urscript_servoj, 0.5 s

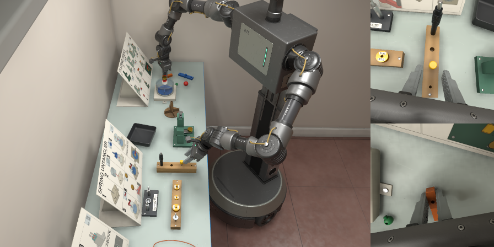R joints 58 78 -123 80 -26 2 -79, 255 -654 17, 0 0 -100, -8 -100 0, 16. L joints 59 29 -95 98 -31 -39 91, 534 75 102, 44 -37 -82, -65 -76 0, 39. Torso joints 857. Base. Camera 1102 979 1404, -37 -60 -71, -85 52 1
servoj([1.0074, 1.3544, -2.1391, 1.4037, -0.4498, 0.0382, -1.3818]) # right
rq_move(218) # right
servoj([1.0242, 0.5044, -1.6654, 1.7127, -0.5384, -0.6736, 1.5945]) # left
rq_move(166) # left
set_torso([0.857])
set_base([0.000, 0.000, 0.0000])

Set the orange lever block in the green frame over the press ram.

servoj([1.1958, 1.5627, -2.0060, 1.6606, -0.7569, -0.0735, -1.2959]) # right
rq_move(255) # right
servoj([1.0228, 0.5055, -1.6660, 1.7139, -0.5358, -0.6745, 1.5927]) # left
set_base([0.000, 0.000, -0.0001])
